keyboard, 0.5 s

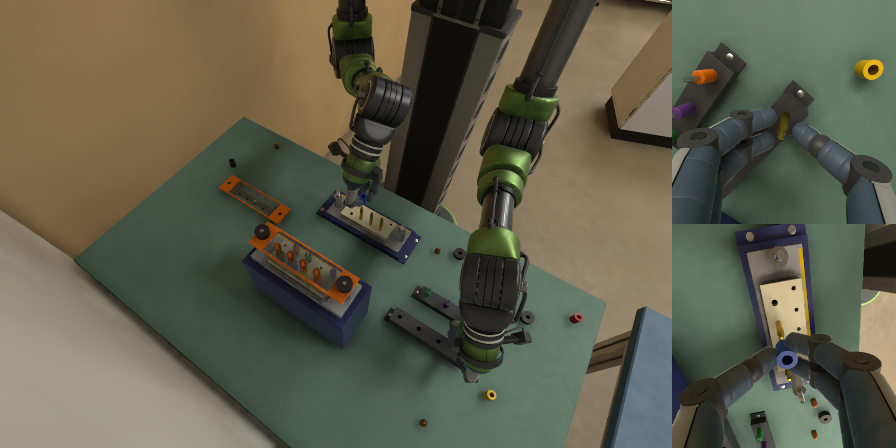R 49 635 464, 7 99 8, 62 -10 78, 5, tips 0 -13 145, 12 10 146, -12 10 146. L 228 705 145, 6 99 9, 1 9 -100, 14, tips 0 16 146, 12 -15 146, -12 -15 146. Base. Camera 763, -1 85 53, 100 2 0

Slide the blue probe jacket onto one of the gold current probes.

R> f43 x5 L> x1
